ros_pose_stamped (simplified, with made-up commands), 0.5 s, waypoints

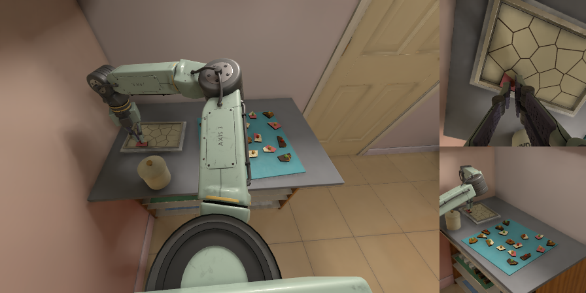R 702 300 59, 0 0 -100, 30 -95 0, 7. Base. Camera 232 -5 541, 63 -4 -77, -7 -100 0
pose: {position: {x: 0.7020, y: 0.2995, z: 0.0591}, orientation: {x: -0.989, y: -0.151, z: -0.001, w: 0.002}}
gripper: {position: 0.0070}
base: {forward: 0.0000, left: 0.0000, turn_left: 0.000}

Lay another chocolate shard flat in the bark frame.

pose: {position: {x: 0.7366, y: 0.2136, z: 0.0799}, orientation: {x: -0.989, y: -0.151, z: -0.001, w: 0.002}}
gripper: {position: 0.0227}
base: {forward: -0.0001, left: 0.0002, turn_left: 0.000}
